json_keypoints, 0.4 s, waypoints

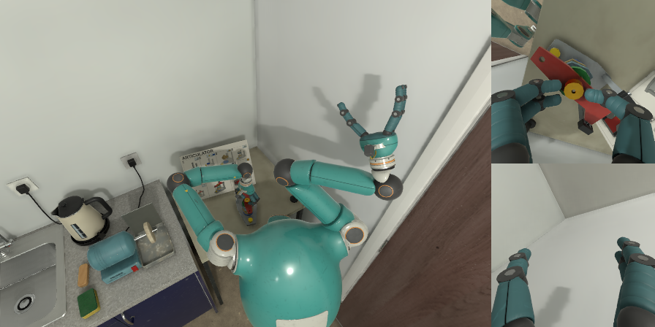R 129 -207 1682, 63 14 77, -56 -61 57, 126, tips 0 -75 146, 12 74 147, -12 74 147. L 387 103 971, 0 0 -100, 72 70 0, 31, tips 0 24 129, 12 -23 131, -12 -23 130. Base. Camera -383 168 2045, 69 -6 -72, -14 -99 -5
{"right": {"points": [54.0, -223.5, 1589.5, 170.0, -162.8, 1640.2, 88.3, -251.3, 1722.8], "thumb": [0.0, -74.9, 145.6], "index": [11.5, 73.7, 146.7], "middle": [-11.5, 73.7, 146.7]}, "left": {"points": [387.3, 103.2, 1090.6, 405.3, 120.7, 970.5, 369.0, 85.3, 970.7], "thumb": [0.0, 24.4, 129.0], "index": [11.5, -23.3, 130.6], "middle": [-11.5, -23.4, 130.4]}, "base": [0.0, 0.0, 0.000]}

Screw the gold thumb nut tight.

{"right": {"points": [54.1, -223.7, 1589.5, 170.1, -163.0, 1640.3, 88.3, -251.5, 1722.8], "index": [11.5, 73.6, 146.8], "middle": [-11.5, 73.6, 146.8]}, "left": {"points": [387.0, 103.3, 1091.2, 388.7, 122.4, 971.2, 385.3, 83.8, 971.2], "thumb": [0.0, 19.4, 129.0], "index": [11.5, -15.8, 130.6], "middle": [-11.5, -15.9, 130.4]}}
